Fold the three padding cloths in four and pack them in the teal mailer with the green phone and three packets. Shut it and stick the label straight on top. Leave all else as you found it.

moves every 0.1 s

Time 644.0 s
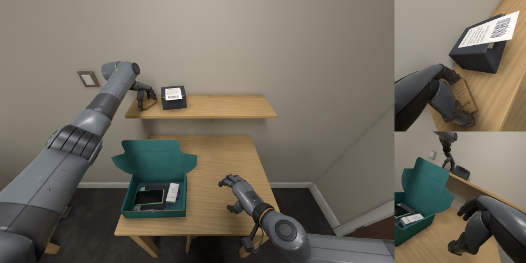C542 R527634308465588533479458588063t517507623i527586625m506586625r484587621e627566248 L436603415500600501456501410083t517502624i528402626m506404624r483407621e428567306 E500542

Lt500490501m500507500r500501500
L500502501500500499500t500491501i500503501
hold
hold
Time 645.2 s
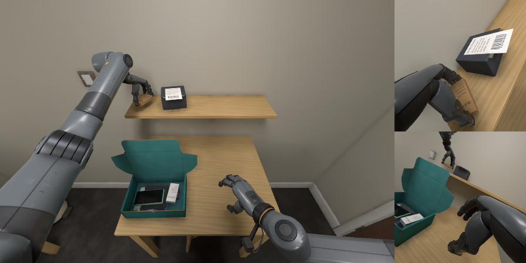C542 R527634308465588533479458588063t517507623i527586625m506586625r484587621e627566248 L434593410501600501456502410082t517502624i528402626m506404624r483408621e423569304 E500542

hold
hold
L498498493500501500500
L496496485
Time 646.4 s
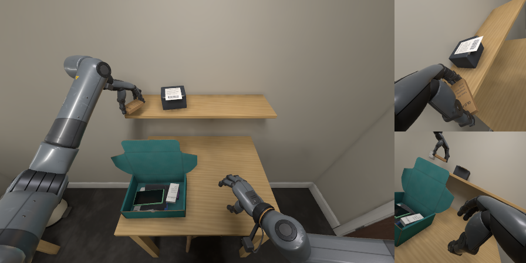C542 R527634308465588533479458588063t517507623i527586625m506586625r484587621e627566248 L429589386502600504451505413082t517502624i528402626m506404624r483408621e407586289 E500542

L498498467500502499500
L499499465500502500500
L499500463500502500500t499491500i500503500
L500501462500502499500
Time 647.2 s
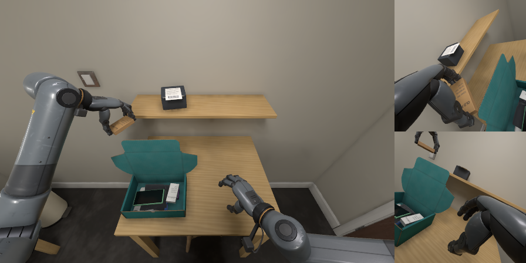C542 R527634308465588533479458588063t517507623i527586625m506586625r484587621e627566248 L429589353504600507446508416081t516501623i528404626m506404624r483408621e397600266 E500542

L502502459
L503504459500502499500
L506508458
L509513458
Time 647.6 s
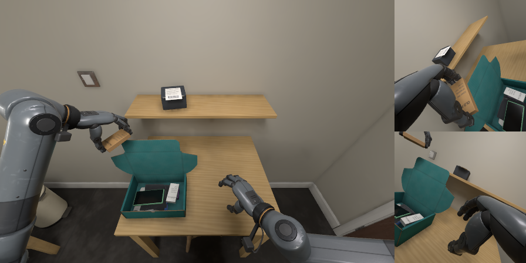C542 R527634308465588533479458588063t517507623i527586625m506586625r484587621e627566248 L431592334505600508445509417081t516501623i528404626m506404624r483408621e396607252 E500542

L508512470499501500500
L505509485t501492502i500501501
L504508493
L504508494t501490501i500503500m500508500r500501500
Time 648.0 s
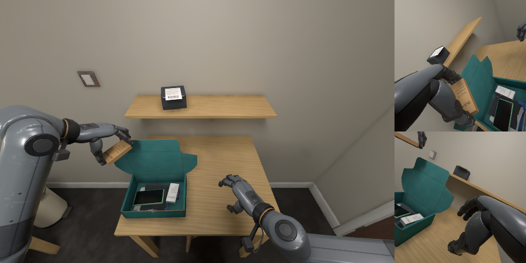C542 R527634308465588533479458588063t517507623i527586625m506586625r484587621e627566248 L433595328505600507444509418082t516502624i528402626m506404624r483408621e398611244 E500542

L503506493500500500500e512511495
L500505494501500501500e545529511
L502507492e581540526
L509515492498500500500e595534524
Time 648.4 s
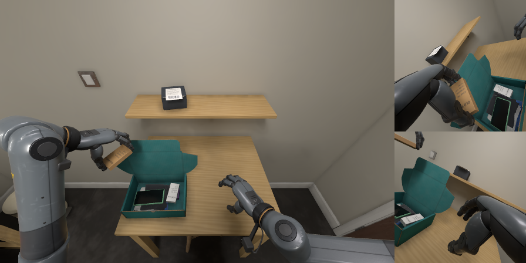C542 R527634308465588533479458588063t517507623i527586625m506586625r484587621e627566248 L434598325504600509444510418081t516501624i528404626m506404624r483409621e417622247 E500542

L513525493497500500500e581520508
L512533493e546512483
L509539494498499502500e506508461
L506542495e480503451
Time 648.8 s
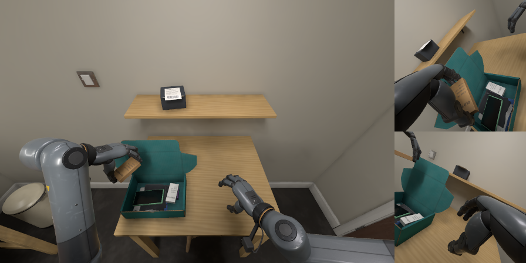C542 R527634308465588533479458588063t517507623i527586625m506586625r484587621e626566248 L439614322503600505445506417081t516501624i528404626m506404624r483409621e437628241 E500542

L505543496499499501500e470498450
L507543498499499500500e478496458
L508541500499499500500
L507538502499499501500
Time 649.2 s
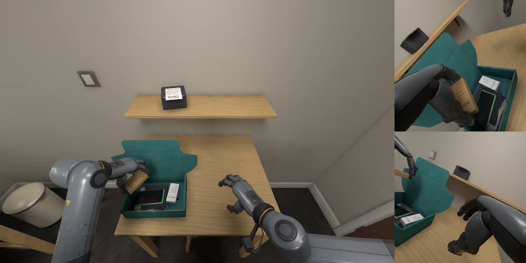C542 R527634308465588533479458588063t517507623i527586625m506586625r484587621e627566248 L442632321503600504446504416081t516501624i528404626m506404624r483409621e429627224 E500542

L506536503499499501500e499498484
L505534505499499501500e496497488
L504532506499498500500e494497493
L503531507
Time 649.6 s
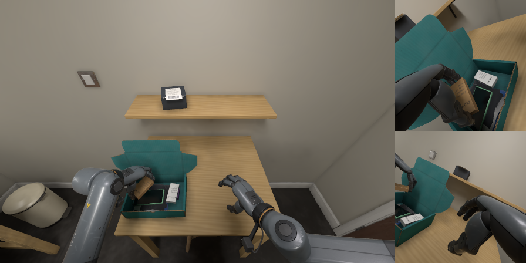C542 R527634308465588533479458588063t517507623i527586625m506586625r484587621e627566248 L444647323502600502448502414081t516501624i528404626m506404624r483409621e428626219 E500542

L503530506500499501500
L504528505499499501500
L503526504
L501525503
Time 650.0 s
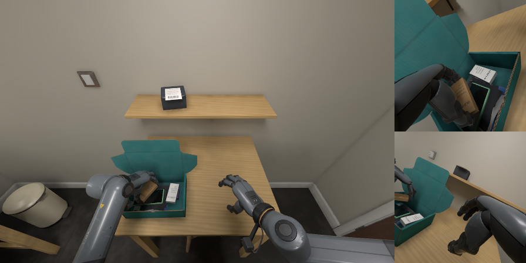C542 R527634308465588533479458588063t517507623i527586625m506586625r484587621e627566248 L445659325501600500449501414081t516501624i528404626m506404624r483409621e429626219 E500542

L501523501
L501521501
L501519501
L500513501
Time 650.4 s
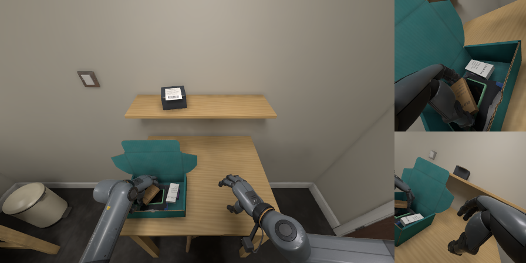C542 R527634308465588533479458588063t517507623i527586625m506586625r484587621e627566248 L445668326501600501449501414081t516501624i528404626m506404624r483409621e430626218 E500542

L500505500
hold
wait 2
L500500500
L500503500
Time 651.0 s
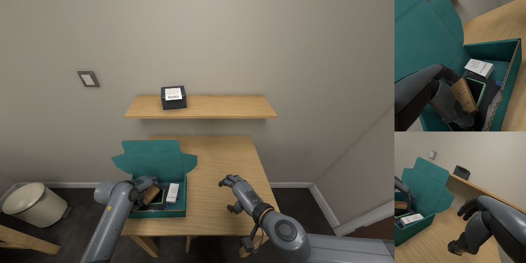C542 R527634308465588533479458588063t517507623i527586625m506586625r484587621e627566248 L445669326501600501449501414081t516501624i528404626m506404624r483409621e430626218 E500542

L501507500
L501508500
L501508500
L501508500
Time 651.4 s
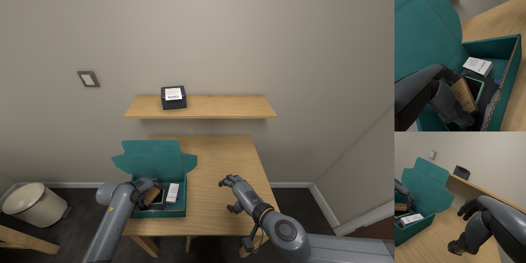C542 R527634308465588533479458588063t517507623i527586625m506586625r484587621e627566248 L446672326501600501449501414081t516501624i528404626m506404624r483409621e430626218 E500542

L500508500
hold
L500501500
hold
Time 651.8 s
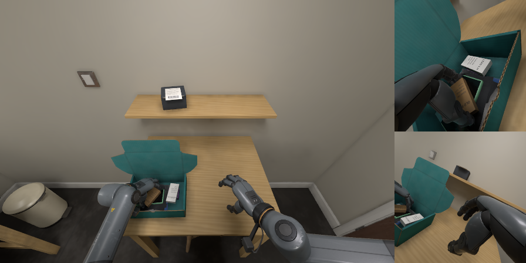C542 R527634308465588533479458588063t517507623i527586625m506586625r484587621e627566248 L446674326501600501449501414081t516501624i528404626m506404624r483409621e431626218 E500542

hold
Lt500495500i500501500m500504500
Lt500499500i500501500m500501500
Lt500501500i500499500m500499500r500499500
Lt500501500i500498500m500498500r500498500
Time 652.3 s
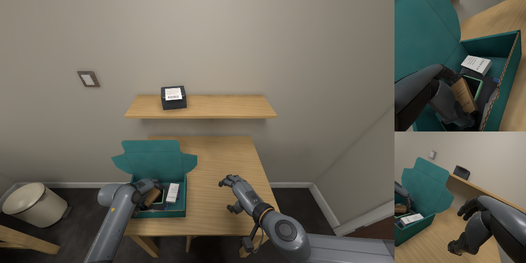C542 R527634308465588533479458588063t517507623i527586625m506586625r484587621e627566248 L446674326501600501449501414084t516503623i528403625m506403624r483408621e431626218 E500542

Lt500502500m500498500r500497500
Li500500501m500497500r500496500
Lt501507499i501493498m500493500r499492500
Li501492497r499492500
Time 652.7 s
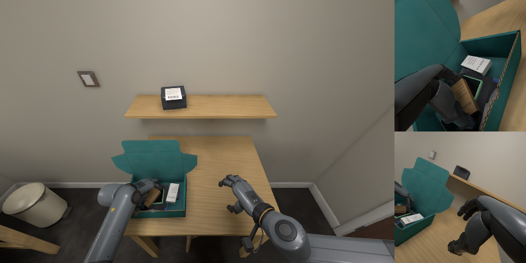C542 R527634308465588533479458588063t517507623i527586625m506586625r484587621e627566248 L446674326501600501449501414093t516508623i529399625m506398624r483401621e431626218 E500542

Li501491497r499493500
Li500496499r500495500
Lt500501500
Li500503501
hold
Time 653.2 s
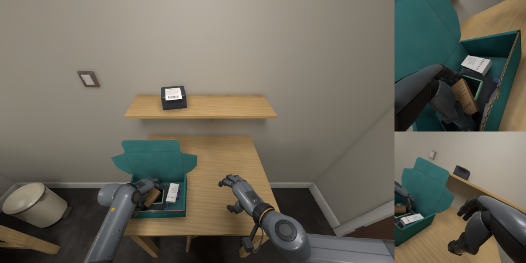C542 R527634308465588533479458588063t517507623i527586625m506586625r484587621e627566248 L446674326501600501449501414096t517511622i529395624m506395624r482395621e431626218 E500542

hold
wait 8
L500496500
L500488500
L499482500
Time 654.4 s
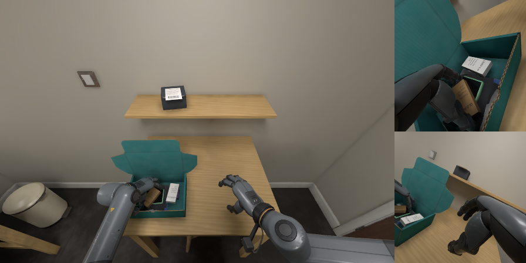C542 R527634308465588533479458588063t517507623i527586625m506586625r484587621e627566248 L446672326501600501449501414096t517511622i529395624m506395624r482395621e430626218 E500542

L499479499e501501500
L499479499
L500480499
L496479498501500500500t500492501i499508501m500506500r500505500
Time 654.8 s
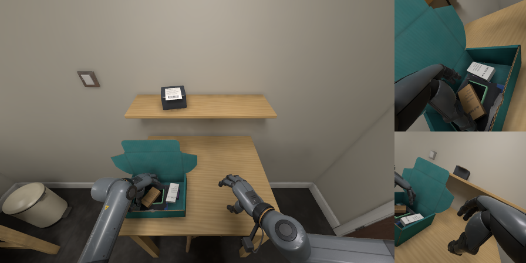C542 R527634308465588533479458588063t517507623i527586625m506586625r484587621e627566248 L446663326501600501449501414096t517511622i529395624m506395624r482395621e430626218 E500542

L488478495504501498500
L482477492506501497500r500505500
L480477491506501496500t500496501m500501500r500505500
L480478491506502496500t500499500m500502500
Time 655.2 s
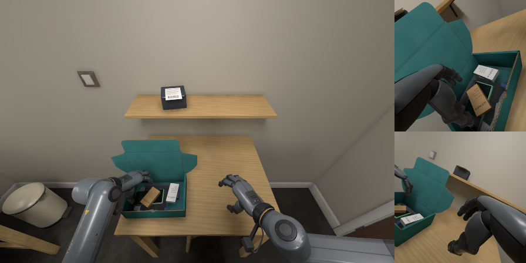C542 R527634308465588533479458588063t517507623i527586625m506586625r484587621e627566248 L439653323505600508448510415084t517503623i528403625m506401624r483401621e427624213 E500542

L480478491506502496500r500502500
L484482493504501497500t500501500m500502500e496496491
L492491496
hold
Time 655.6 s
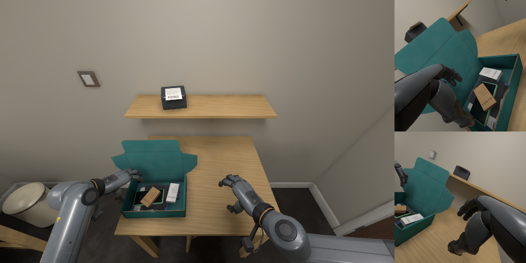C542 R527634308465588533479458588063t517507623i527586625m506586625r484587621e627566248 L433646320509599514447517417084t517503624i528403625m506403624r483403621e425623209 E500542

L500500501500500500500
hold
R500500502499500501500t500506500i499495500m500495500r500495500 L497498500500500499500t500495500i500505500m500505500r501506500
R499499505498500502500 L490495500498499497500t500490500i499510500m500511500r501511500
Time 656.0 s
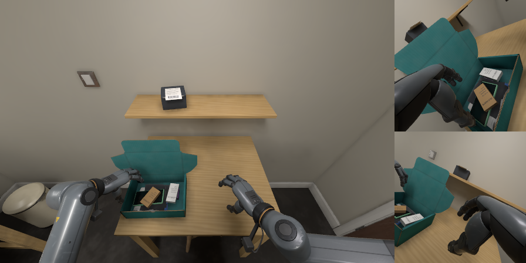C542 R527634309464588533479458588061t517508623i527585625m506585625r484586621e627566248 L432646320510598514447517417082t517502624i528405625m506404624r483404621e424623209 E500542

R499498509497500503500i500495500m500495500r500495500 L483492501496497495500t500489500i499512500m500512500r501512500
R498498511496500504500t500501500i500499500m500499500r500495500 L478490502495496493500t500490500i499511500m500512500r501512500
R498498513495501505500t500505500i500497500m500499500 L475489502494496492500t500490500i500505500m500505500r500505500
R497496515495501506500t500501500i500498500m500498500r500499500 L474487502493496491500t500497500i500505500m500505500r500505500
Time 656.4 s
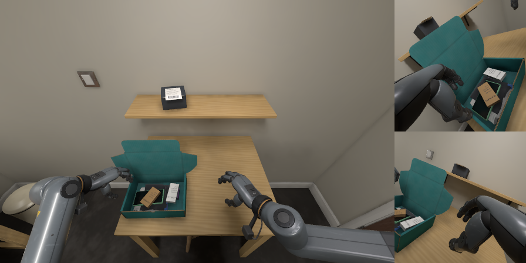C542 R526634313459587528482462591051t517513623i527581625m506581625r485579621e626566250 L424641320519598508453516413055t517489624i527418625m506418624r484419621e420622214 E500542

R497496516494500507500t500503500i500498500r500499500 L472486502493495491500t500498500i500504500m500504500
R497496517494500507500t501509499i500494499m500496499 L471486503493495490500t500502500i500501500m500500501
R497495519493501507500t500501500i500499500m500499500 L470486504492495489500t500496500i500502500m500501500e487497521
R496495520493501508500t500498500 L469486505492494488500t500499500i500501500m500501500
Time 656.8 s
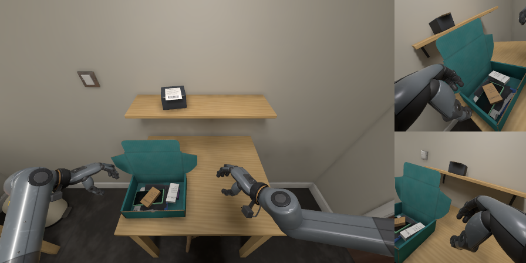C542 R524632320451585520486470594041t517520623i526576624m506578624r485578621e626566253 L412635321533594499462513408051t517488624i527420625m506420625r485421621e413621222 E500542

R495494521493501509500 L468486508492493487500
R495492522493501510500 L467486512493492486500t500495499i500504499m500503499
R494490523493502510500 L466486517494491486500t500499500i500501500m500501500
R494490522492502510500 L467487521494490486500i500499500
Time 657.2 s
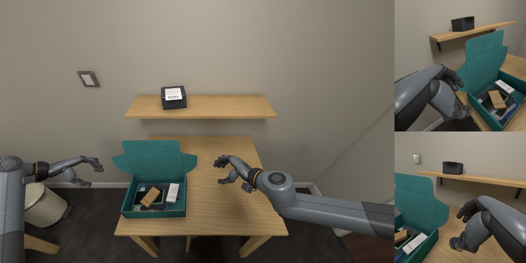C542 R522629330439578512492479597047t517515623i526578625m506578625r485578621e624567257 L398629326553585494475509404044t517484623i526424624m506423624r485421621e406618233 E500542

R493490523492502510500e495502514 L472489524494490485500
R491493524493502510500e494504516 L480493526494491485500i500499500m500499500
R490497525493503510500e492509517 L489497527494491487500
R489502527493503509500e489513519 L500502527496491489500
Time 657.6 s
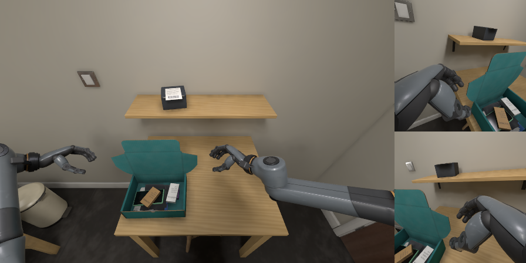C542 R517625340428569505497490599047t517515623i526578625m506578625r485578621e622569264 L389625337571570495490503401047t517485624i526422625m506421625r485421621e402614246 E500542

R487506527494503509500e487517519 L509506527497491491500
R484508525494503509500e485519519 L514509525497491491500
R483510519495503507500e485520516 L517510520498492492500
R481510511496502505500e486519512 L519511512498494494500
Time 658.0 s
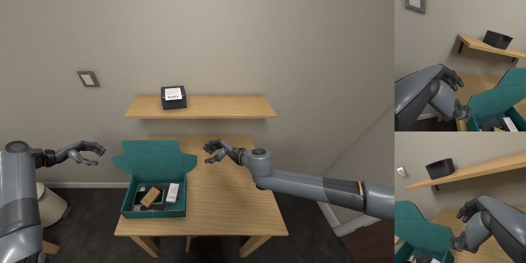C542 R510628350420560502502499600047t517515623i526578625m506578625r485578621e615577272 L395628348580560502503499400047t517485624i526422625m506421625r485421621e406615251 E500542

R480510504498502503500 L519511505499496497500
R480511500499501501500 L520512500
R480512499 L521512499
R480513500 L520512500
